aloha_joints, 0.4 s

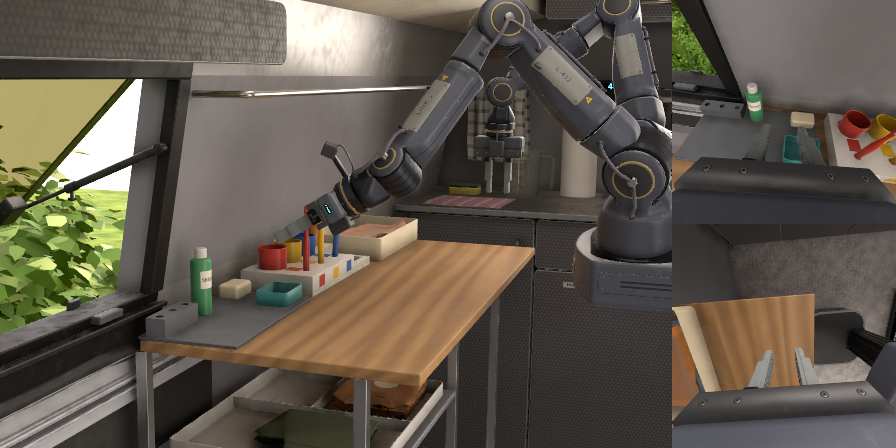R joints 28 16 26 113 -33 56 -74, 391 -284 982, 0 0 -100, -100 0 0, 30. L joints -7 45 -50 98 -51 -38 47, 629 417 971, 86 6 -51, 7 -100 0, 37. Torso joints 539. Base. Camera 9 1850 1239, 34 -93 -16, -94 -35 0
[-0.122, 0.791, -0.870, 1.712, -0.896, -0.655, 0.816, 0.34, 0.496, 0.275, 0.446, 1.975, -0.575, 0.975, -1.296, 0.28, 0.539, 0.000, 0.000, 0.000]

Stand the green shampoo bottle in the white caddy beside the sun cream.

[0.031, 0.867, -0.812, 1.451, -1.062, -0.617, 1.013, 0.34, 0.495, 0.276, 0.446, 1.975, -0.576, 0.974, -1.295, 0.28, 0.540, 0.000, 0.000, 0.000]
